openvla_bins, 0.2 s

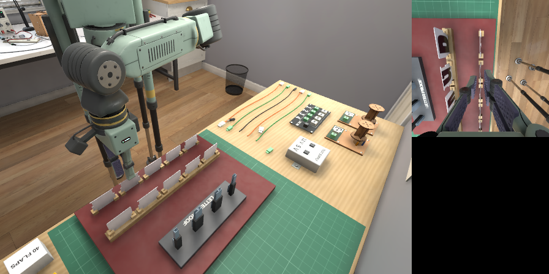R -185 77 502, -4 75 66, -73 -47 49, 16. Base. Camera 487, 4 -75 -66

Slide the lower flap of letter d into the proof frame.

127 134 135 128 128 128 33 128 128 128
